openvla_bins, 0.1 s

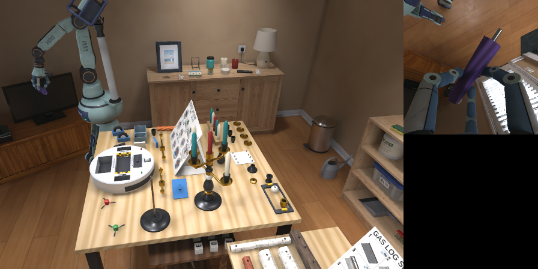R -1131 -326 2068, -16 90 41, -69 19 -70, 41, tips 0 -25 147, 25 17 147, -25 17 147. Base. Camera 1080, 2 -85 -53

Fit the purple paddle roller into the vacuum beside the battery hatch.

128 128 128 128 128 128 48 128 128 128 128 128 128 128 128 128 136 123 134
